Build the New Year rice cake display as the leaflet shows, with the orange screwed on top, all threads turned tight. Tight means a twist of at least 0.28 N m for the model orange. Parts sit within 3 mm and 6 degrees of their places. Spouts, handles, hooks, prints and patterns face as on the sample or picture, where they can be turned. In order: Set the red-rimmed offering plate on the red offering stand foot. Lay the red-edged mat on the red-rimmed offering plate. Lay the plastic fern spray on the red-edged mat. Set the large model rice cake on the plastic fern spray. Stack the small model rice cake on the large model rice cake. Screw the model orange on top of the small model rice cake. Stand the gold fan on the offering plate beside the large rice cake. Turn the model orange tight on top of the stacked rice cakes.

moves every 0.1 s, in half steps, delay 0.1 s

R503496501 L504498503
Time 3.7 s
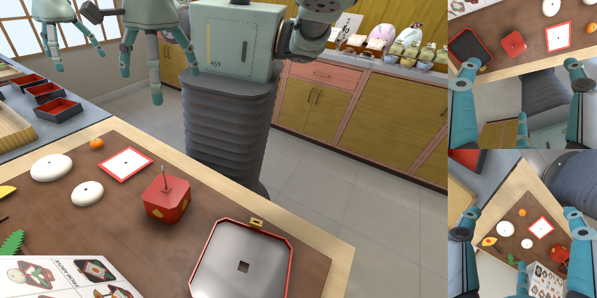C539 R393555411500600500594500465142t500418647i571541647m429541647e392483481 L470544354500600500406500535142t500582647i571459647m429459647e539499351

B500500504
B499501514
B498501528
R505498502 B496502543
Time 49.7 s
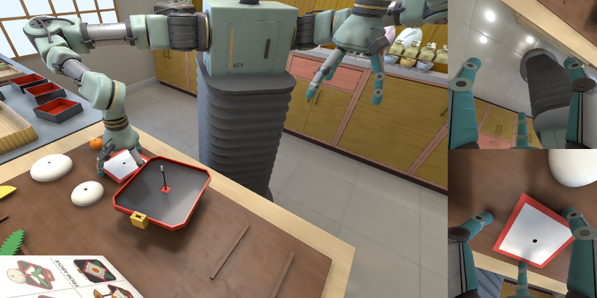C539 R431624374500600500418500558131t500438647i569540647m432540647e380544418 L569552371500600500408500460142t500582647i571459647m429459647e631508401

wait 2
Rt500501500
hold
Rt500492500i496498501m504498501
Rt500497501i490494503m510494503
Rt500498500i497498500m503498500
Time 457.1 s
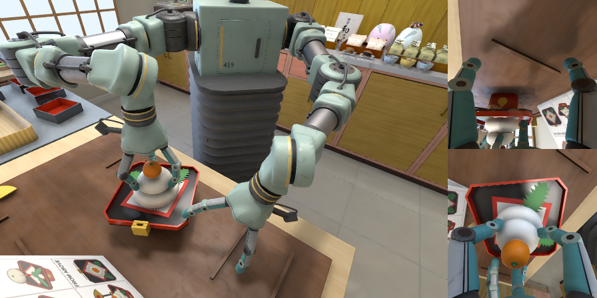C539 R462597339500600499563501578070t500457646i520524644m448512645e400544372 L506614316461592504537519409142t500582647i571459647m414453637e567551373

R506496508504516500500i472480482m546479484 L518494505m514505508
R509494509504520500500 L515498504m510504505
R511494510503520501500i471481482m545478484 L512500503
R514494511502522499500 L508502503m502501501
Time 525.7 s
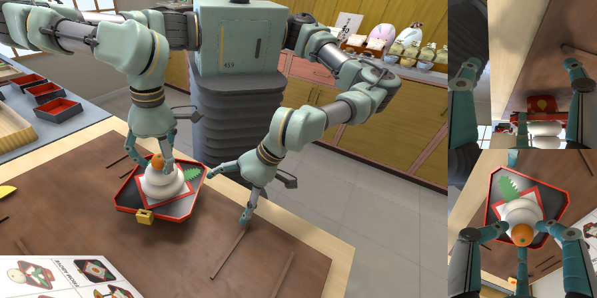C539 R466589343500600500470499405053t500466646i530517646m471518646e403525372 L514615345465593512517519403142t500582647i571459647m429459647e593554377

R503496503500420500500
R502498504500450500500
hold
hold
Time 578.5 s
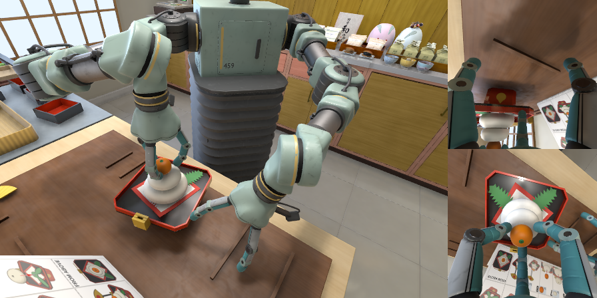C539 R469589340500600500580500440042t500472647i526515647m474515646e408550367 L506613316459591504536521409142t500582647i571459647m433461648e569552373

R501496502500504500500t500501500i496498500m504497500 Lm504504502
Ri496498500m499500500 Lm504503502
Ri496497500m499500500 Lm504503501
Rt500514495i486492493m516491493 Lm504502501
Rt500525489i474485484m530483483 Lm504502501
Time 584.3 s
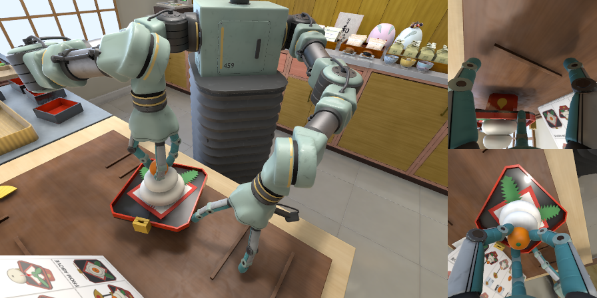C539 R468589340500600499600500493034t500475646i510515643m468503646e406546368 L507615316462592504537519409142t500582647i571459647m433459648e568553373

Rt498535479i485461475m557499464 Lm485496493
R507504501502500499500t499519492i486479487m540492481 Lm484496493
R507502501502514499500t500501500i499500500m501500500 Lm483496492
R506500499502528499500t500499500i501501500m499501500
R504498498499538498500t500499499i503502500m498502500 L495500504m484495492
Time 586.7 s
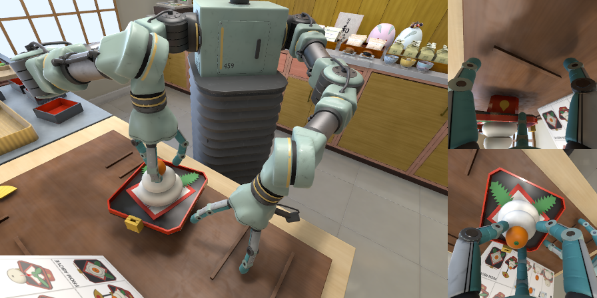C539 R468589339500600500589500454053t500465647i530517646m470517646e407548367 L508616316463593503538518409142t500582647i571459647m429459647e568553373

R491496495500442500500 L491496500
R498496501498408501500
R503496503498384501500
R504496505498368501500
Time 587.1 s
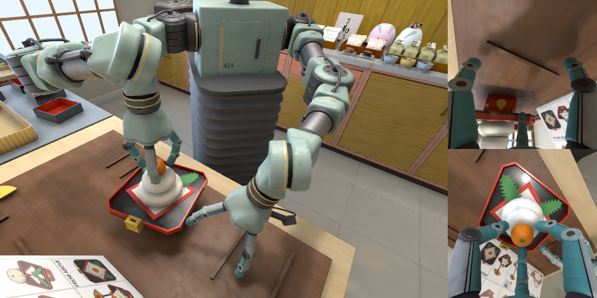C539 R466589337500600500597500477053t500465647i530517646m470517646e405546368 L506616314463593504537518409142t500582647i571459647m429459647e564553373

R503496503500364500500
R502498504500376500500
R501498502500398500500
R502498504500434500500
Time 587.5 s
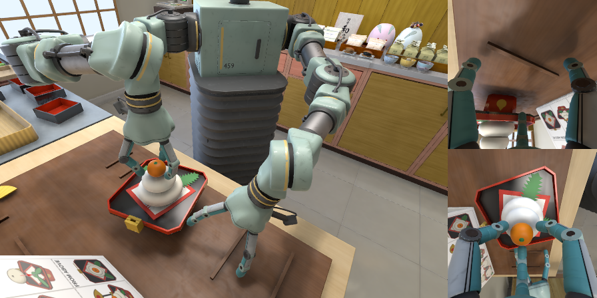C539 R466589337500600500588500548053t500465647i530517646m470517646e404542369 L506616314463593503537518409142t500582647i571459647m429459647e564553373

hold
hold
hold
hold
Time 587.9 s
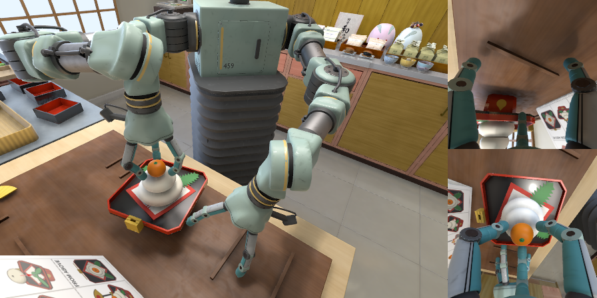C539 R466589338501600500571499571053t500465647i530517646m470517646e404540369 L506616314463593503537518409142t500582647i571459647m429459647e564553373

R501496502t500504500i497498500m504498500 L498498505
R498496501t500505500i496497500
Rt500505500m504498500
Rt500505500i496498500m504498500 L501496506
Rt500505500i496498500m504498500
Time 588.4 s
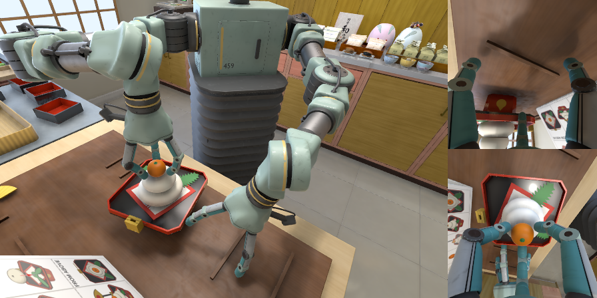C539 R466589337501600500571500571045t500470647i526515646m473515646e404540369 L505616314463593503537518409142t500582647i571459647m429459647e563553373

Rt500505500i496498500m504498500
Rt500505500i496498500m504498500
Rt500506497i493496497m507496497
Rt500519491i476486487m524486487
Rt500531482i463478473m537479473
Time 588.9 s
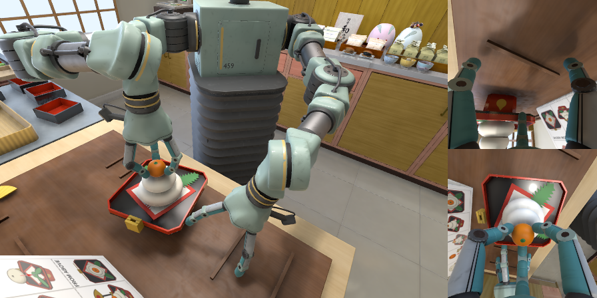C539 R466589337500600500571500571037t500474647i523514647m477513647e404540369 L505616315463593503537518409142t500582647i571459647m429459647e564553373

Rt500534479i460477468m540477468
Rt500528485i466480476m534481476
Rt500523489i471483482m529484482
hold
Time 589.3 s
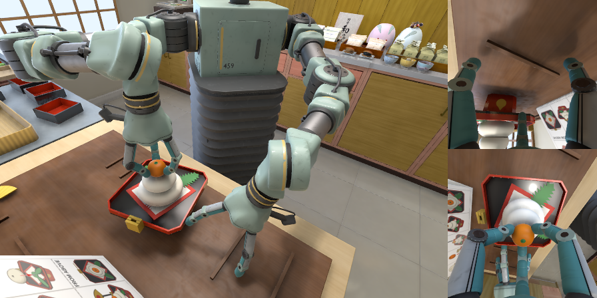C539 R466589337501600500571499571033t500477645i522513646m478512646e404540369 L505616315463593503537518409142t500582647i571459647m429459647e564553373

Ri470483481
hold
R503498503
R503500503 L501498506
R502504504498496501500 L499498507
R501506502498490501500 L498498510
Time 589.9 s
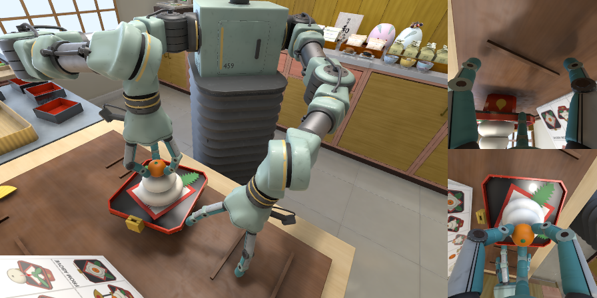C539 R466589337501600500571499571034t500476646i522513646m478512646e404540369 L505616315463593503537518409142t500582647i571459647m429459647e564553373

R501506502500476500500t500527486i467481477m533482478 L496498511
R503506501501458502500t500530483i464478473m537481473 L496498511
R503506501501440502500t500532480i462476469m540480469 L495498509
R503504501501428502500i463475470m542481469 L493500510m499497499
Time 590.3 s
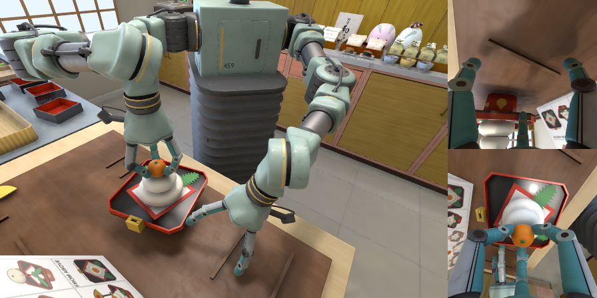C539 R466589337500600500563500577034t500476646i520514645m477511646e404540369 L505615315463593503538518409142t500582647i571459647m430461647e564553373

R503504503500424500500t500532481i466473471m543483469 L493500510
R503504503500428500500i468471471m544485469 Lm498496498
R503504503500444500500i471468472m546488470 Lm497495498
R505502502500464500500i474465472m547491469 Lm496494498
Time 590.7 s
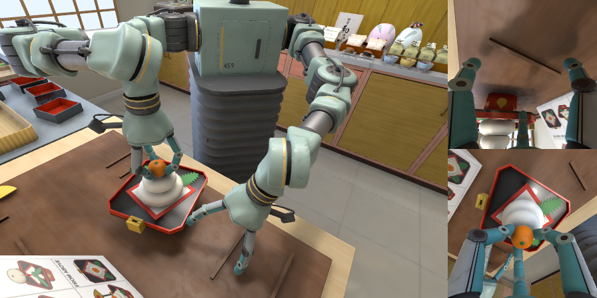C539 R465589337500600500531500595034t500477645i513520644m473504645e403538370 L505615315462592503538519409142t500582647i571459647m431462648e565553373

R506502504i476463472m549494469
Rt499531481i477461472m550496469 Lm495493497
Lm494493497
Rt499532481i478459471m550498469 Lm493492496
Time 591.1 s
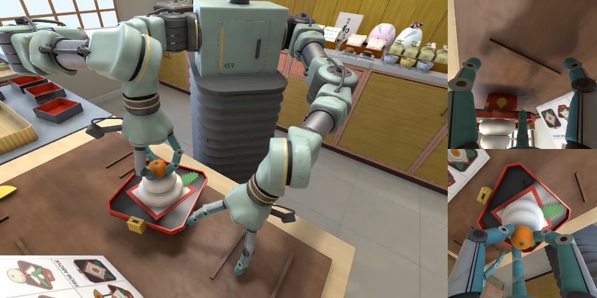C539 R466589337500600499518501598034t500477645i511521643m472503645e403538370 L505615315462592503538519409142t500582647i571459647m432462648e566553373

R504502505501496502500t499525487i476467475m543496476 Lm492492496
R504502505501516502500t500509497i491488495m515496496 Lm492492495
R506500504500538500500t500499500i501500500m500500501 Lm491491495
R506498504500556500500t500498500i502501500m499501500
R507496501500566500500t500498500i501502500m497501500 Lm491491495
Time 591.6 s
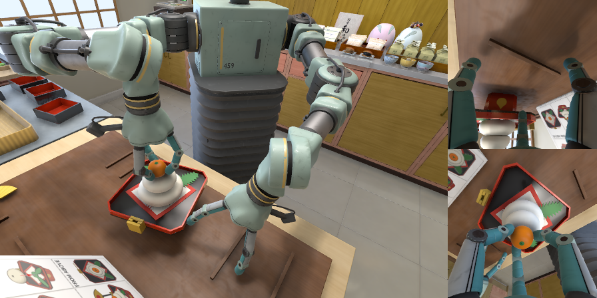C539 R465589337500600500526500596036t500475646i513521644m472503645e403538370 L505615315462592503538519409142t500582647i571459647m431461648e565553373

R504494500500570500500t500497500i500501499m496502500 L497498508m493491495
R505494502500570500500t500487500i512503500m492511501 L502496508
R505492502500556500500t500479501i523505500m487517501 L503494507
R503494503500538500500t500478501i529507500m486518501 L505494506m496493496
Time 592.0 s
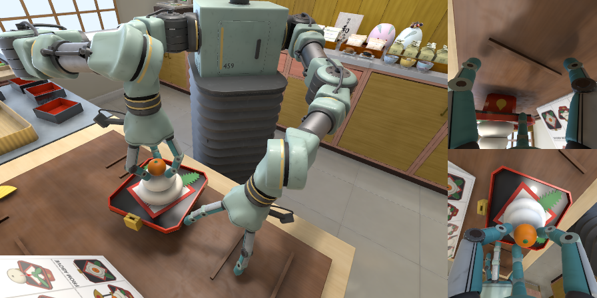C539 R466589337500600500560500580048t500470646i522525645m468506646e404540369 L505616315463593503538519409142t500582647i571459647m427458646e565553373

R501496502500520500500i519502501 L506496504
Ri507499500m495507500 Lm499497498
Lm500499500
R502496504i498498500 L504496505m501501501
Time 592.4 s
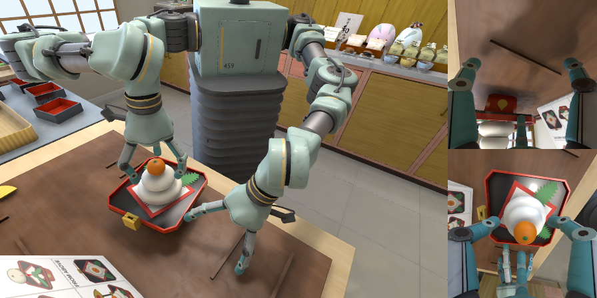C539 R466589337500600500572500569088t500449647i547528646m455524647e404540369 L505616315463593503538518409142t500582647i571459647m424453643e565553373

Rm500501500 Lm502503502
Lm503504502
Lm503505502
L502498504m503504502
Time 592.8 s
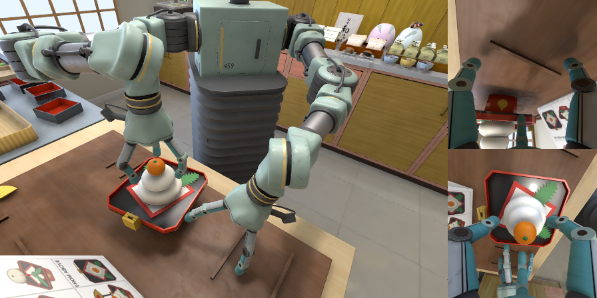C539 R466589337500600500573500569088t500448647i545527646m455525647e404540369 L506615316463593503537518409142t500582647i571459647m426455645e566553373

hold
hold
hold
hold
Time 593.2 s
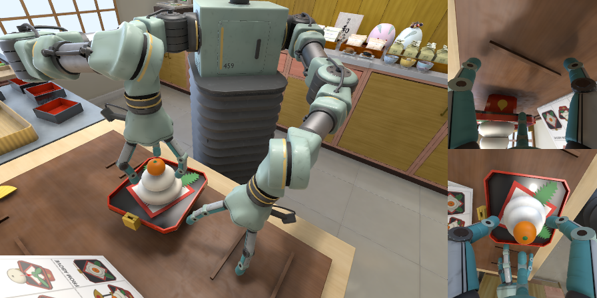C539 R466589337500600500572500569087t500448647i545526646m455525647e404540369 L506616315463593503537518409142t500582647i571459647m429459647e565553373

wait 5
R497502508
R495506513
R495512513
R498516510500502500500
R502520504
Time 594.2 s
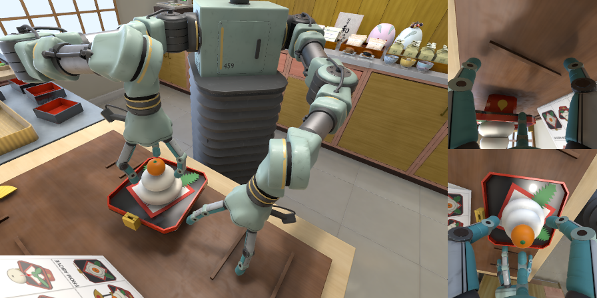C539 R465590338500600500572500569087t500448647i545526646m455525647e403541369 L506616315463593503537518409142t500582647i571459647m429459647e565553373

R501520502
R501520502500502500500
R501520502
R502518504
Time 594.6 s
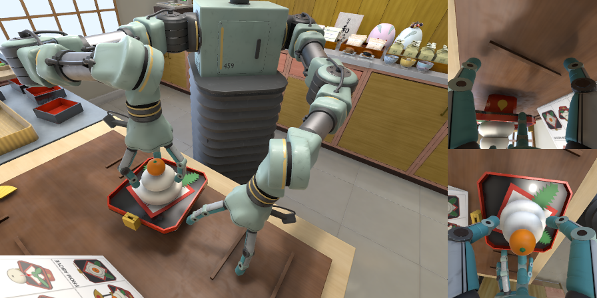C539 R465594339500600500573500568087t500448647i545526646m455525647e403543370 L506616315463593503537518409142t500582647i571459647m429459647e565553373

R502514504
hold
hold
hold
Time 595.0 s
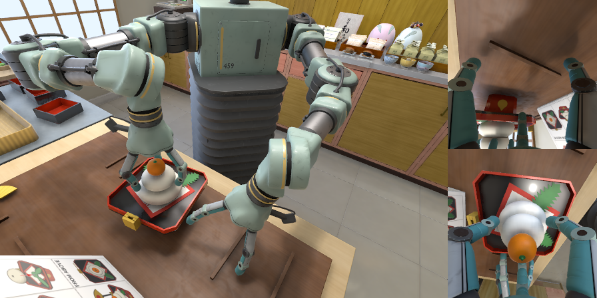C539 R465596339500600500574500568087t500448647i545526646m455525647e403545370 L506616315463593503537518409142t500582647i571459647m429459647e565553373

hold
Rt500505500i496497500m505498500
hold
Rt500505500i496497500
Rt500505500i496497500m504497500
Rt500505500i496498500m504497500
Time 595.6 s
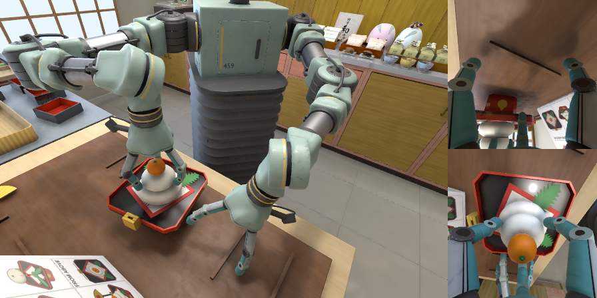C539 R465597339500600500574500568079t500453647i541524646m459524647e403545370 L506616315463593503537518409142t500582647i571459647m429459647e565553373

Rt500505500i496498500m500499500
Rt500500499i496498500
Rt500514497i483490497m518490496
Rt500528491i467481487m535480486
Rt500538485i456475476m547473475
hold
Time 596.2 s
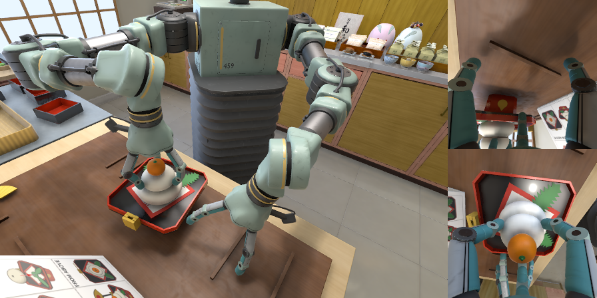C539 R465597339500600500574500568069t500458646i537521646m462522646e403545370 L506616315463593503537518409142t500582647i571459647m429459647e565553373

Rm545474476
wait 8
R501500502 L496496502
R501504502 L491496500
R501508502 L487496500
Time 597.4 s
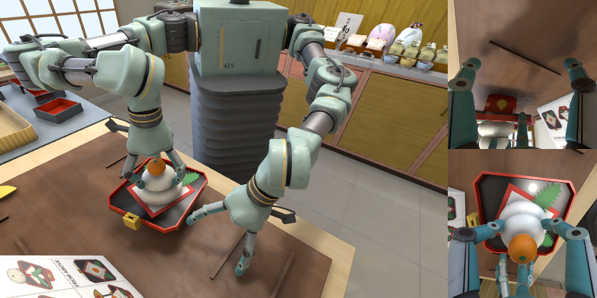C539 R465597339500600500574500568069t500459646i537521646m462522646e403545370 L505616315463593503538518409142t500582647i571459647m429459647e565553373

R501512502500496500500 L487498501
R503514501503488501500 L491498504
R503516501505480502500 L493498508
R503516501506472508500 L493498510
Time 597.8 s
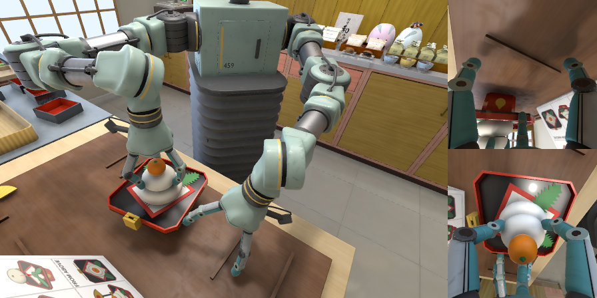C539 R465597339500600501572499570069t500459645i536522646m462522646e403545370 L503615315463593503538518409142t500582647i571459647m430460647e561553373

R504514500502466514500 L493500510
R505514502495464513500 L493502510m497497499
R506514504486466509500 L493502510
R504516505484470499500 Lm494495497
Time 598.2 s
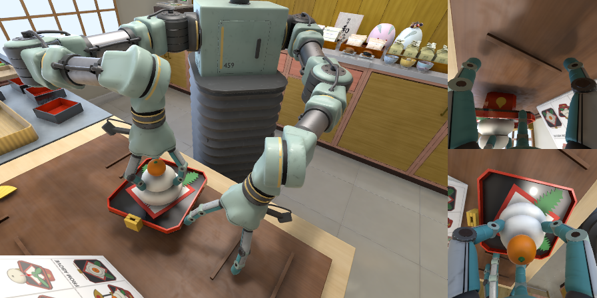C539 R465597338496600500561503579069t500459646i532525645m457518645e405543369 L503615315462592503538518409142t500582647i571459647m433462649e562553373

R502516504486474489500
R503514501496474482500i464472480 Lm492493496
R504514498506476480500 Lm491492496
R507512497516476486500 Lm490492495
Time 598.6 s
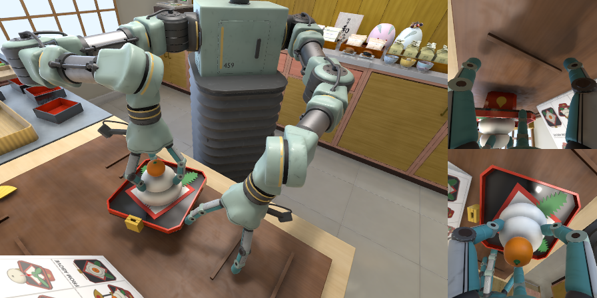C539 R464597339503600494553504585069t500458646i528525643m455515646e401545372 L504615316462592503538519409142t500582647i571459647m434463649e563553373

R510512498522476494500 Lm488491494
R513512499521476508500
R515512500518474516500 Lm486491493
R517514503507474521500 Lm484491492
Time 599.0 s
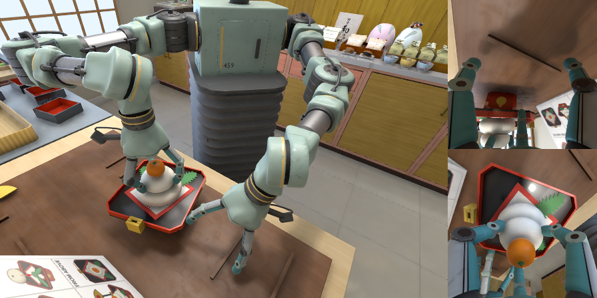C539 R464597338504600503547496588069t500460645i527528645m454516646e401545372 L504615315461592503538519409142t500582647i571459647m435461649e564553373

R516514506498474521500 Lm483491492
R513516509489474514500 Lm481490491
R509518509485474507500 Lm479490490
R506518508487476495500 Lm478489489
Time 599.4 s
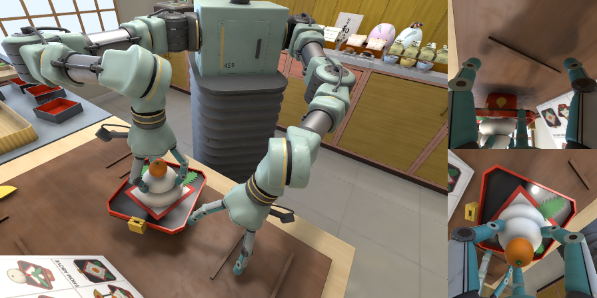C539 R465596338494600499540503592070t500458645i524528644m451512645e405542368 L505615315461592503538519409142t500582647i571459647m437462649e564553373

R505518506494476487500 Lm477489488
R508516503504478489500 Lm476488487
R512514501511478495500 Lm474488486
Lm474488485
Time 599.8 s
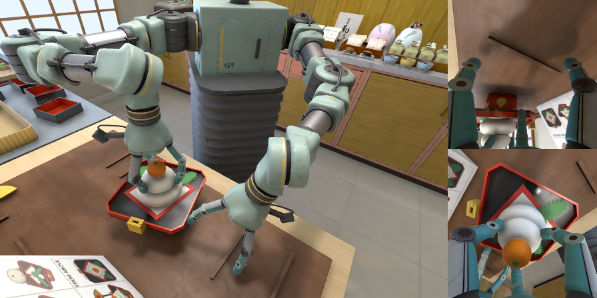C539 R464597338500600496535504593070t500458645i522528643m450510645e401543372 L504615315462592503538518409142t500582647i571459647m435461649e564553373

Lm473488485
R515514504504484500500 Lm472487484
Lm473487484
Lm475488484
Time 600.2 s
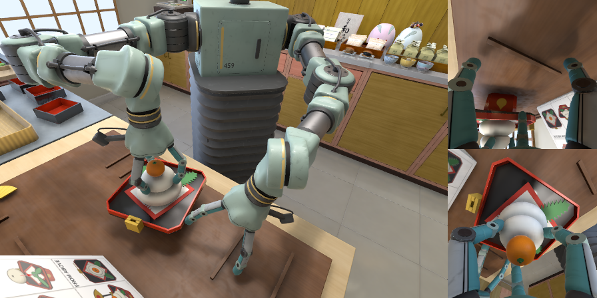C539 R465597338500600499532501595069t500458645i525532644m455508645e402543371 L504616315462592503538518409142t500582647i571459647m430460647e564553373

Lm477488484
hold
hold
R506504504503502501500 L490496507m478487485
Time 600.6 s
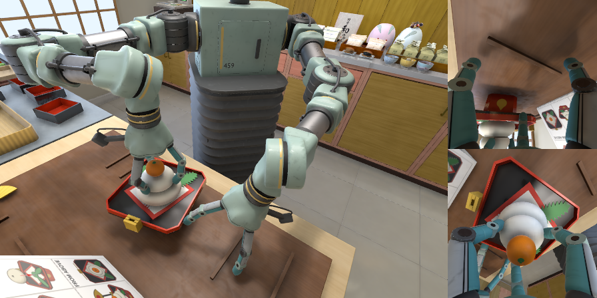C539 R465597338500600499532501595069t500458645i525533644m456507645e402543371 L504616315463593503538518409142t500582647i571459647m428460646e563553373

R503496503503516501500 L496496506m478486486
R503494503502526499500 L502496504
R506494504500530500500i468464478 L508494503m481487487
R511494506500524500500i465465477m549487477 L511492504m487489489
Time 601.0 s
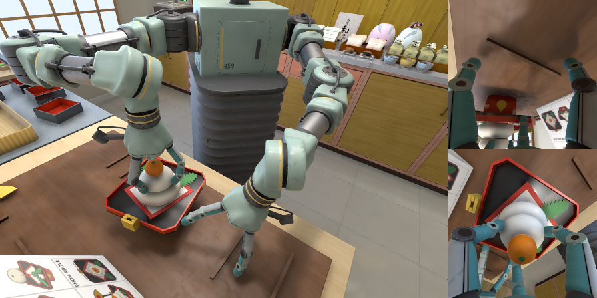C539 R464597338500600500542500591069t500459645i528532645m457509645e402543371 L505616315463593503538518409142t500582647i571459647m419457643e563553373

R515494509500516500500 L515492504m492491492
R518494509500510500500i462468477m546484477 L520494504m504499501
R520494510 L525496502m515508510
R520494510498506501500i461470477m545483478 L520496504m517510511
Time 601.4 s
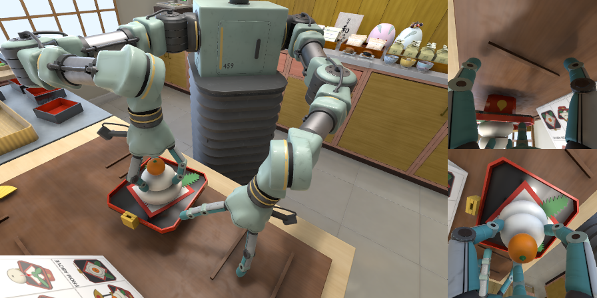C539 R466597339500600501551500586069t500458645i530530645m459511645e403543370 L506616315463593503538518409142t500582647i571459647m413449637e565553373

R520494510498506501500 L515496504m513508508
R518496509499506498500i460469475m545482477 L510496507
R515496509499506498500 L504498509
R510496508 L499498512
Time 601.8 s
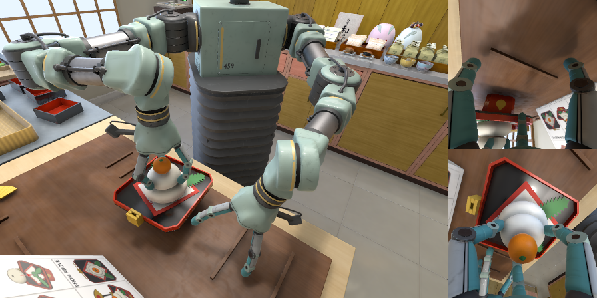C539 R469597340500600500553500585069t500459645i529531645m458510645e405544369 L509615315463593503537518409142t500582647i571459647m428458646e567552373

R508498507498504501500i460470476m545482478 L494498511
hold
hold
R503498503i460470476m545481478
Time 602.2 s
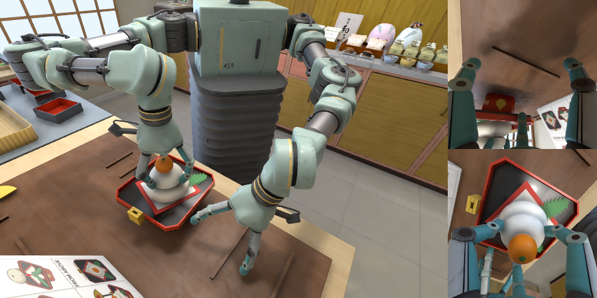C539 R469597341500600500555500584069t500459645i528532645m458510645e405544368 L508616315463593503538518409142t500582647i571459647m429458647e568553373

hold
hold
hold
hold
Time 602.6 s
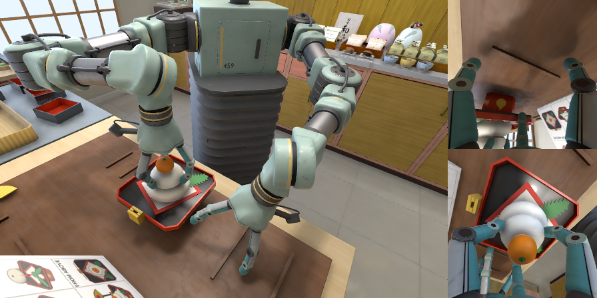C539 R470597341500600500555500584069t500459645i527532645m457509645e405544368 L508616316463593503537518409142t500582647i571459647m429458647e568553373

Rt500535487i462470477m546481477
hold
hold
L503496507500502500500
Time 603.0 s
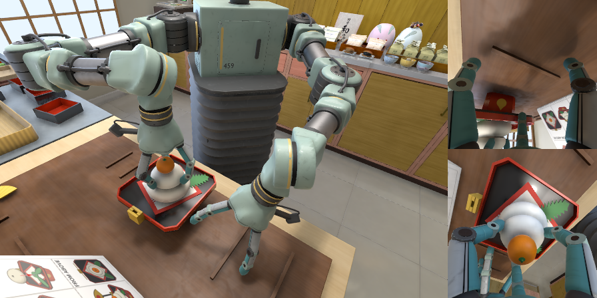C539 R470597341500600500555500584069t500459645i526533645m456508645e405544368 L508616316463593503537518409142t500582647i571459647m429458647e568553373

R503496503500500500500 L506496513500504500500
R503496503500498500500 L515496522500506500500
R503494503500496500500 L522498529500510500500
R503494503500492500500 L532498540500512500500
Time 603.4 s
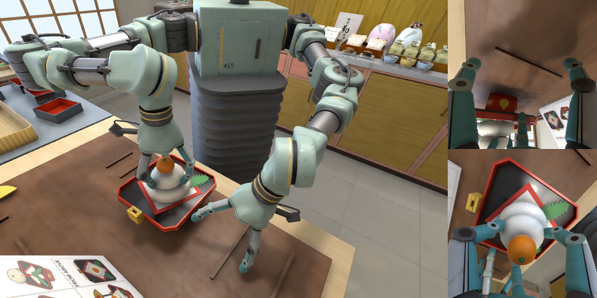C539 R470597341500600500554500584069t500459645i525533645m455507645e405544368 L508616317463593504535518408142t500582647i571459647m429458647e569553373

R503494503500488500500 L535498548500516500500
R503494503500484500500m549484477 L535496557500516500500
R502494504500482500500 L535496561500518500500
R502494504500480500500 L531496563500518500500
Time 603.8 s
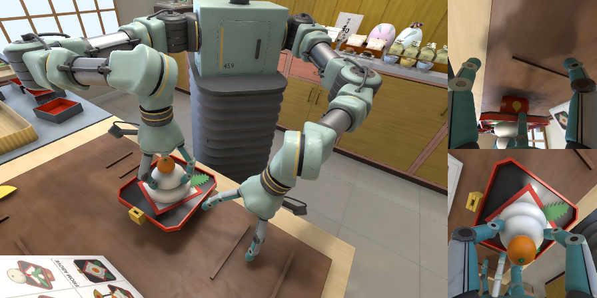C539 R470597341500600500549500587069t500459645i523534644m455507645e406544368 L514616324464593507528518406142t500582647i571459647m429458647e579553374

R501494502500482500500 L527498563500518500500
R501494502500484500500 L518498558501516502500
Ri467469478 L510498550501514502500
R501496502500494500500 L502498539501510502500
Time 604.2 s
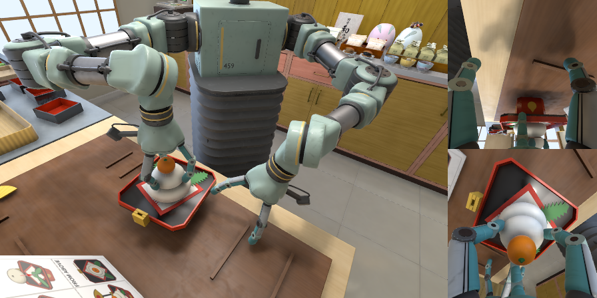C539 R470597341500600500540500592069t500459645i523534644m455507645e405543368 L518616334464593510519518403142t500582647i571459647m429458647e589553376

L498496529500508500500
R502500504500502500500 L494496520
R502502504500508500500 L493498514
R501504502500518500500 L493500510
